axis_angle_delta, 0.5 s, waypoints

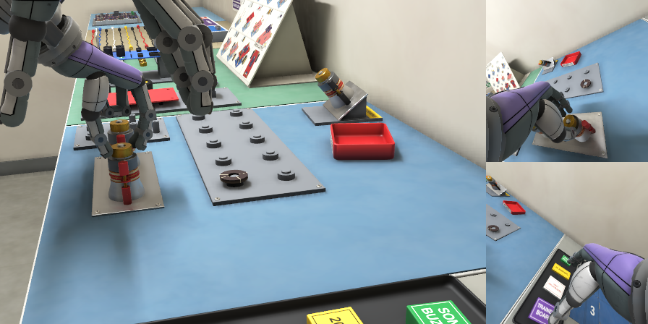R 450 -316 210, 0 0 -100, 100 0 0, 96, tips 15 -12 123, 21 106 124, 4 106 125, -13 107 122. L 457 34 70, 1 0 -100, -88 -47 -1, 30, tips 15 -24 125, 24 -69 125, 6 -70 126, -10 -40 66. Base. Camera 457 -708 302, 20 92 -34, 97 -22 -4

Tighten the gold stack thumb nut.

right position: 0.0 0.0 0.0
left position: 0.0 0.1 -0.2; rotation: 0.34 0.12 0.93 1.1; gripper: 1.3; thumb: 0.0 -0.9 0.0; index: 0.0 0.9 0.0; middle: 0.0 0.9 0.0; ring: 0.0 0.0 0.0
base: 0.0 0.0 0.0
